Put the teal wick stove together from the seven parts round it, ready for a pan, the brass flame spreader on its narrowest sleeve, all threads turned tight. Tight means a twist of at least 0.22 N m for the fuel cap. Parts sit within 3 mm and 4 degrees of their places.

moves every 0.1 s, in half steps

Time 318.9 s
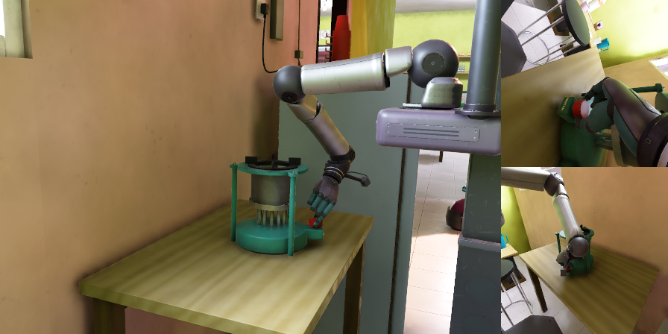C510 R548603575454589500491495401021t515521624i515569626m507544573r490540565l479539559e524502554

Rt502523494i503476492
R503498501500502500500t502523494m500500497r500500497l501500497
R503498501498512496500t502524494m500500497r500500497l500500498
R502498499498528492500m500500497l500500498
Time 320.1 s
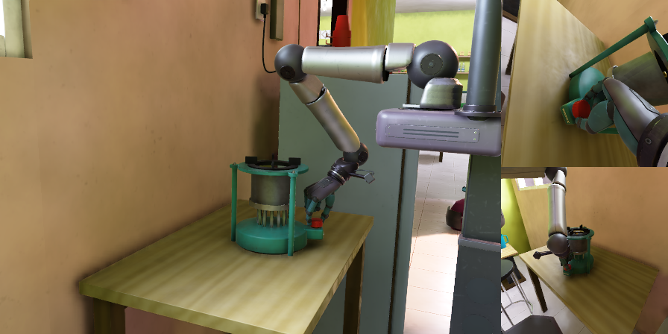C510 R548603575488598513411495454021t512521624i515568625m507545563r490542556l478541552e526488560

R497498499472592491500t505523494r500502499l500501499
R498498501471592496500e521464539
R498498501471592498500
R500498500472592502500
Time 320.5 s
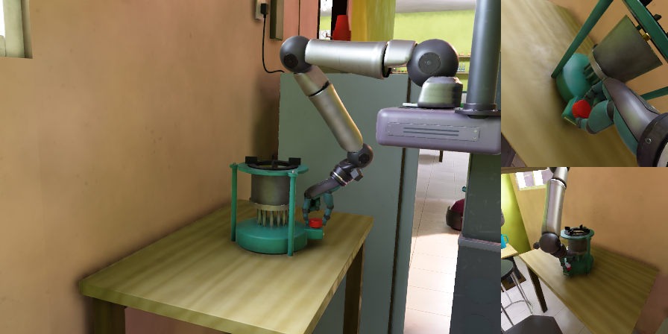C510 R548603575494600501400494508021t512521624i515568625m507545563r490543556l478542551e529482567

R502500499472592507500t507524494
R502500499474592510500
R502500499474592515500e539496554
R504500498477592517500
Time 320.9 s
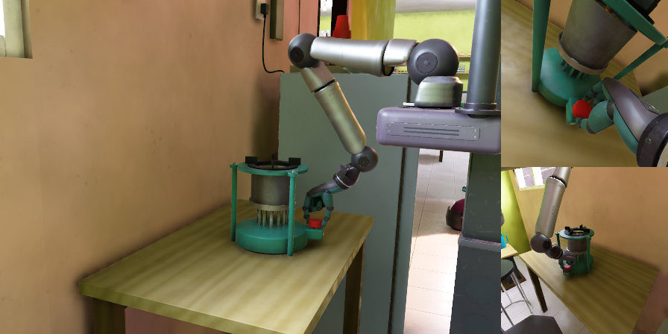C510 R548603575486599491419494559021t512521624i515569625m507545563r490543556l478542551e536479576

R504500498479592521500
R503500496483592524500t508524494
R503500496486592527500
R502502495489592527500
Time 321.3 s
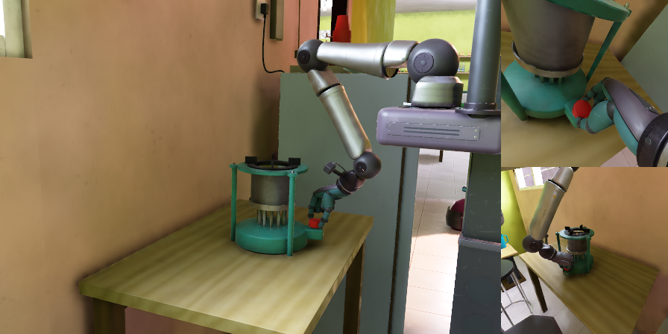C510 R548603575469595493462494592021t513521624i515569625m507545563r490543556l478542551e543482585

R502502495494592529500
R501502493498592529500e538566533
R500502491503592530500
R498502492506592531500
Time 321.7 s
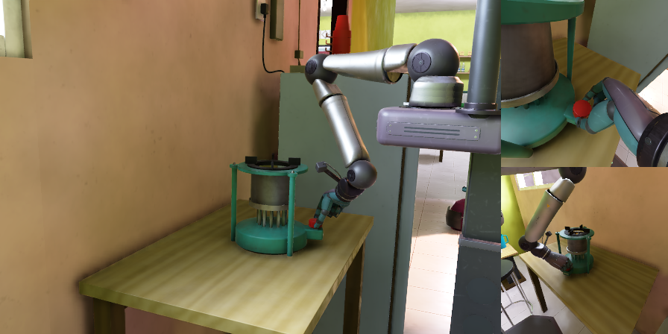C510 R548603575455588512516494599021t513521624i515569626m507545563r490543556l478542551e550492591

R496502491509594529500
R496502491513592527500
R494502492515578522500
R495502494514560516500t508523494e508554494
